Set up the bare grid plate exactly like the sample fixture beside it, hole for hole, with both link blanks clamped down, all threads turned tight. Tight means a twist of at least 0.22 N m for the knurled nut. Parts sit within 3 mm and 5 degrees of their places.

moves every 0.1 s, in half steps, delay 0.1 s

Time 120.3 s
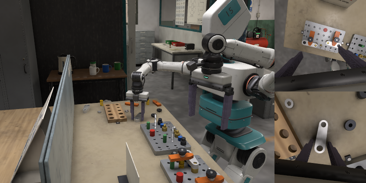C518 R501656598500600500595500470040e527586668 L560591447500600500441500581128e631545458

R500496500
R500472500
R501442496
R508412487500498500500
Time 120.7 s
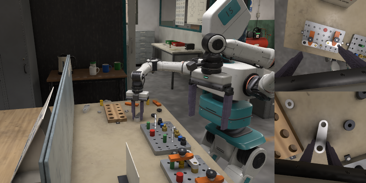C518 R501654598500600500595500470037e527585668 L560591447500600500441500581128e631545458

R517394472500494500500
R533400449502490500500e481454454
R547420427502488498500
R557450410500484498500
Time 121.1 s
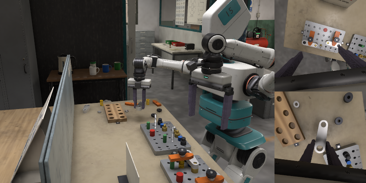C518 R505633592500600500597500474037e525578663 L560591447500600500441500581128e631545458

R565474401498482500500
R568486398500480500500
R568490396500480500500
R568494396498482500500
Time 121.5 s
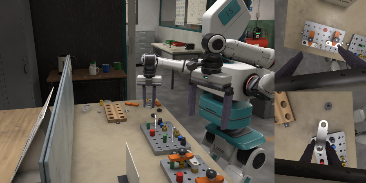C518 R519626571500600501599500488037e519572644 L560591447500600500441500581128e631546458

R568494396498482500500
R568492396498480500500e512480392
R568492396498480500500
R568492396498482500500
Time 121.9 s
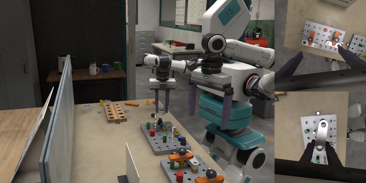C518 R534624547500600501600500502037e520569620 L560591447500600500441500581128e631546458

R568494396498482500500
R563502401498482500500
R557514412498484502500
R538536441498488502500
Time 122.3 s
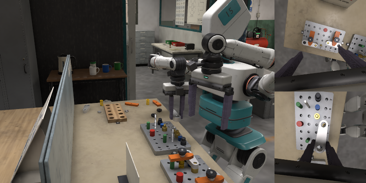C518 R549623525501600501599499516037e528567596 L560591447500600500441500581128e631546458

R517552470
R502558490
R498552500
R500530502
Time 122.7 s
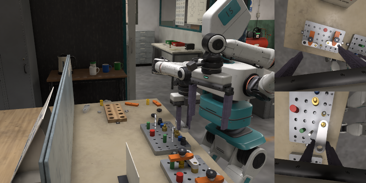C518 R554634516500600500598500521037e532572588 L560591447500600500441500581128e631546458

hold
R500500500
hold
hold
hold
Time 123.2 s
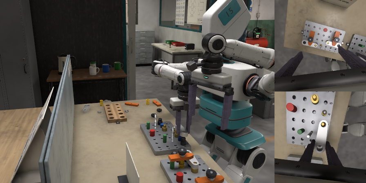C518 R554638516500600500598500521037e531574588 L560591447500600500441500581128e631546458

R500508500
R500516500
R500522500
R500524500
R500522500
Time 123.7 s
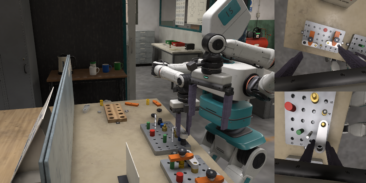C518 R554641516500600500598500521037e531576588 L560591447500600500441500581128e631546458

R500520500
hold
hold
hold
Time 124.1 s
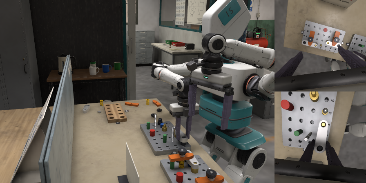C518 R554645516500600500598500521037e531578588 L560591447500600500441500581128e631546458

R500502502502500500510
R500502502502500500509
hold
hold
R500486500
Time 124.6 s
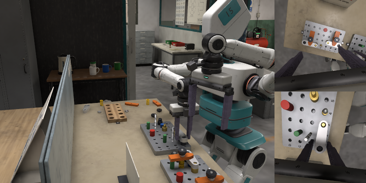C518 R554645516500600501598500521047e531578588 L560591447500600500441500581128e631546458

R500460498
R500428498
R500402500
R500404500
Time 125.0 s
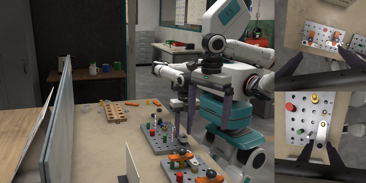C518 R554636516500600501598500521046e532573587 L560591447500600500441500581128e631546458

R500426500
R500454500
hold
hold
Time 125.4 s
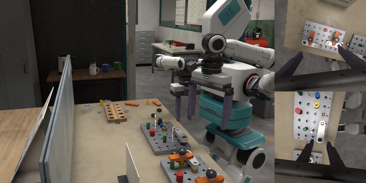C518 R554620516500600500598500521046e534565587 L560591447500600500441500581128e631546458

R500500500
R500500500
B500500497
B500500490
B500500479
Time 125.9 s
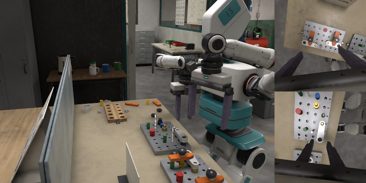C518 R554619516500600501598500521046e534565587 L560591447500600500442500581128e631546458

L498500502 B500500468
R498500502 B500500458
L498500502 B500500449
R500500502 B500500441
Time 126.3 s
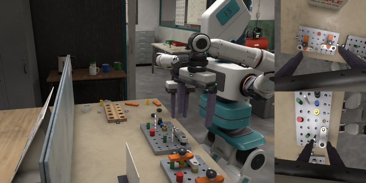C518 R548619524500600501599500512046e535565596 L547591454500600500449500586128e619546459

B500500434
L500500502 B500500429
B500500426
B500500424
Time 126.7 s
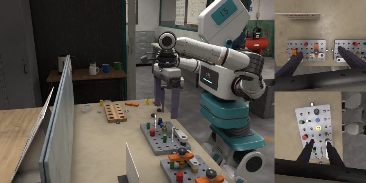C518 R538619542500600501600500492046e540565616 L523591474500600500467500595128e595546464

B500500423
R500500502 B500500424
B500500428
B500500432
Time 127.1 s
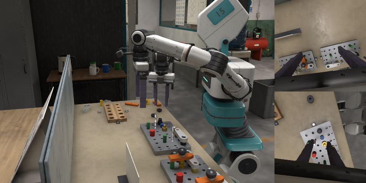C518 R531619566500600500595500469046e550565637 L501591503500600500491500600128e568546476

B500500438
R500500498 B500500445
R500500498500500500500 B500500454
B500500463
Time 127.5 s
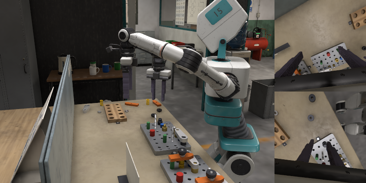C518 R530619586500600500587500451046e562565652 L488591530500600500510500599128e548545491

L500500498 B500500474
R500500498 B500500485
L501500496 B498500495
B488500499
